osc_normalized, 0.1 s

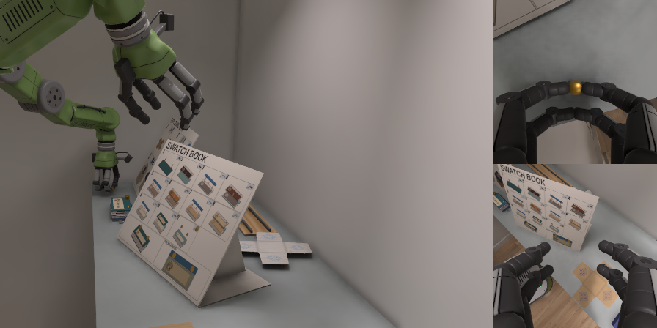R 553 -198 400, 33 51 -79, 84 -54 0, 63, tips 18 -40 147, 18 40 147, -18 40 147, -18 -40 147. L 287 637 10, 0 0 -100, -16 -99 0, 12, tips 19 14 131, 18 -13 130, -18 -6 130, -18 6 130. Base. Camera 604 -985 496, 10 97 -22, 99 -9 6

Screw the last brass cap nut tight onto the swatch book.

[0.000, 0.000, 0.000, 0.000, 0.000, 0.000, -0.02, 0.000, 0.000, 0.000, 0.000, 0.000, 0.000, 0.000, 0.000, 0.000, 0.000, 0.000, 0.000, 0.021, -0.057, 0.102, -0.002, 0.002, 0.101, 1.00, 0.000, 0.000, 0.000, 0.000, 0.000, 0.000, 0.000, 0.000, 0.000, 0.000, 0.000, 0.000, 0.000, 0.000, 0.000]
